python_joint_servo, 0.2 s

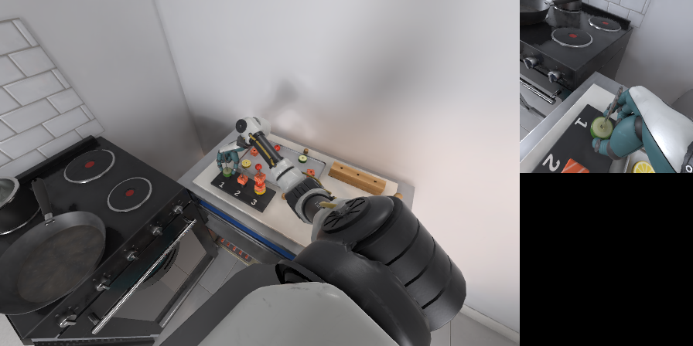R joints 26 28 78 61 -82 -21, 523 -310 78, -17 35 -92, 90 43 0, 25, tips 15 18 125, 15 73 126, 6 44 67, -10 42 59, -22 40 53. Torso joints 451. Base. Head -43 50. Camera 48 -57 688, 47 -43 -77, -68 -73 0
arm.servo_j([0.460, 0.490, 1.356, 1.072, -1.427, -0.373])
arm.gripper.move(0.025)
arm.move_thumb(0.015, 0.018, 0.125)
arm.move_index(0.015, 0.073, 0.126)
arm.move_middle(0.006, 0.044, 0.067)
arm.move_ring(-0.010, 0.042, 0.059)
arm.move_little(-0.022, 0.040, 0.053)
torso.move(0.451)
base.move(0.000, 0.000, 0.000)
head.move(-0.745, 0.880)

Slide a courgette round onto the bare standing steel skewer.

arm.servo_j([0.479, 0.523, 1.349, 1.102, -1.446, -0.372])
arm.gripper.move(0.040)
arm.move_thumb(0.015, 0.008, 0.125)
arm.move_index(0.015, 0.085, 0.126)
arm.move_middle(0.006, 0.044, 0.071)
arm.move_ring(-0.010, 0.041, 0.063)
arm.move_little(-0.022, 0.039, 0.057)
